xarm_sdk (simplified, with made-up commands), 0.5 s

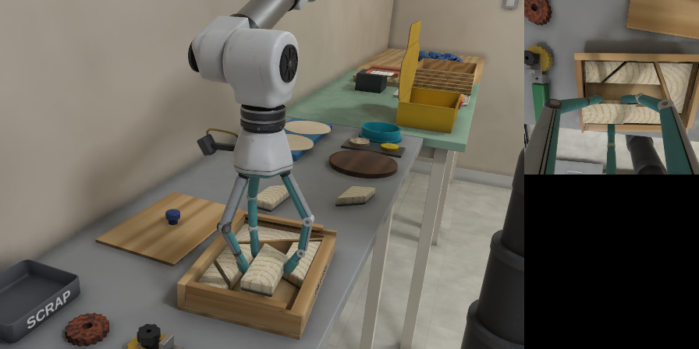R 367 228 65, -3 0 -100, -37 -93 1, 51, tips 0 -28 199, 23 13 198, -35 20 200. Base. Camera 97 818 463, 39 -84 -37, -90 -43 4
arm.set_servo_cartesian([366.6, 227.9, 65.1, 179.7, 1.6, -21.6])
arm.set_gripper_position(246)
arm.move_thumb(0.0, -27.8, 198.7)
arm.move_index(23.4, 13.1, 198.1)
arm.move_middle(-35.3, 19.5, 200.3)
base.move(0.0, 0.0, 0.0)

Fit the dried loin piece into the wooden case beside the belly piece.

arm.set_servo_cartesian([366.6, 226.5, 28.4, 178.7, 2.8, -20.7])
arm.set_gripper_position(173)
arm.move_thumb(0.0, -22.3, 197.4)
arm.move_index(18.2, 14.8, 197.1)
arm.move_middle(-19.8, 7.9, 196.8)
base.move(0.0, 0.1, 0.0)
